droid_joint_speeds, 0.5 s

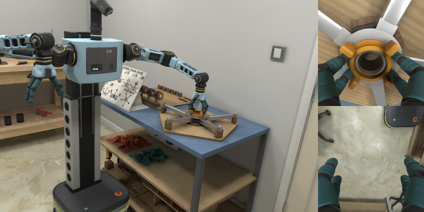R joints 57 104 -41 126 106 -98 -64, 324 -400 1060, 0 0 -100, 0 100 0, 112, tips 19 -66 131, 19 66 131, -19 66 131, -19 -66 131. L joints 25 81 -38 86 -98 77 -158, 413 524 844, 0 1 -100, -94 -33 0, 67, tips 19 43 131, 19 -41 131, -19 -41 131, -19 40 131. Torso joints 695. Base. Camera 1395 -821 1398, -67 68 -31, 69 72 7

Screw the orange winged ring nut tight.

[0.00, -0.01, 0.00, 0.00, 0.00, 0.00, 0.00, 0.00, 0.000, 0.000, 0.000, 0.000, 0.000, 0.000, 0.000, 0.000, 0.000, 0.000, 0.000, 0.000, 0.04, 0.07, 0.06, 0.06, 0.06, 0.10, 0.83, 0.35, 0.000, 0.002, 0.000, 0.000, -0.012, 0.000, 0.000, -0.004, 0.000, 0.000, 0.007, 0.000, 0.000, 0.000, 0.000, 0.000]
